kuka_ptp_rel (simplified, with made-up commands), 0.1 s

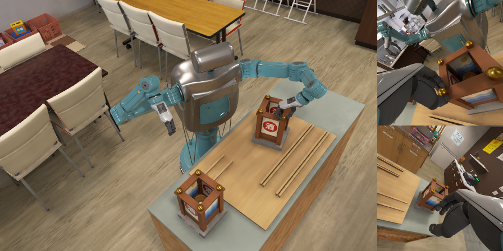R joints 140 76 -68 116 100 -109 42, 400 -360 1155, 0 0 -100, 100 0 0, 35, tips 15 22 124, 24 72 125, 7 71 125. L joints 120 36 -83 67 135 -106 -78, 523 200 1054, 0 0 -100, 54 84 0, 18, tips 15 -30 124, 24 -63 125, 6 -64 125. Torso joints 181. Base. Camera 1278 -567 2101, -65 22 -73, 42 90 -10

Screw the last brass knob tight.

R: PTP_REL {A1 0.02, A2 -0.03, A3 0.01, A4 0.05, A5 0.02, A6 -0.03, A7 0.07}
R: GRIP(34.7)
L: PTP_REL {A1 -0.14, A2 1.21, A3 0.21, A4 1.47, A5 0.02, A6 1.80, A7 2.15}
L: GRIP(17.0)
L: SET_thumb({thumb_x 0.0, thumb_y 2.4, thumb_z 0.8})
L: SET_index({index_x 0.0, index_y -1.2, index_z 0.7})
L: SET_middle({middle_x 0.0, middle_y -2.0, middle_z -0.1})
